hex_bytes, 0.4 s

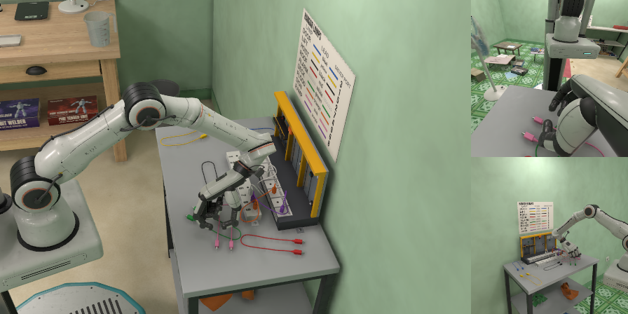R -6 1192 1035, 4 87 -49, -100 0 -7, 10, tips 25 44 154, 25 90 157, 9 61 105, -14 57 94, -31 56 84. Base. Camera 2033, 3 65 76, 100 -4 0

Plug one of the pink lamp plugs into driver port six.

87883A9B57737ED922ECA800800800800800800800800800800800800800800800800800800
